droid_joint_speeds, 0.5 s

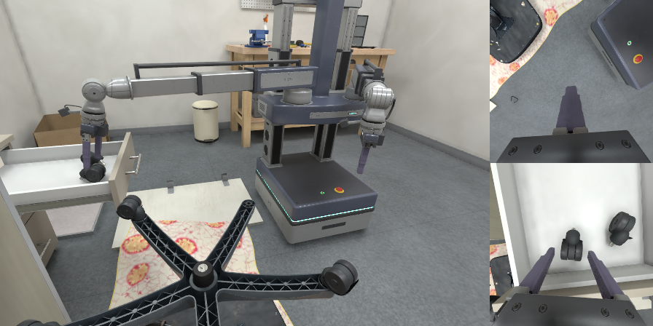R joints 77 205 197 -4 -76 -154, 224 -1011 570, -2 -25 -97, -98 21 -3, 67. L joints -35 67 80 0 -90 91, 500 -142 564, 0 0 -100, -83 56 0, 0. Torso joints 313. Camera 1096 -730 956, -85 26 -45, 28 96 2

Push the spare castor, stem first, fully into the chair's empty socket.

[0.04, 0.052, 0.053, 0.02, -0.15, -0.05, 0.44, 0.00, -0.001, -0.001, 0.00, 0.00, 0.00, 1.00, 0.000]
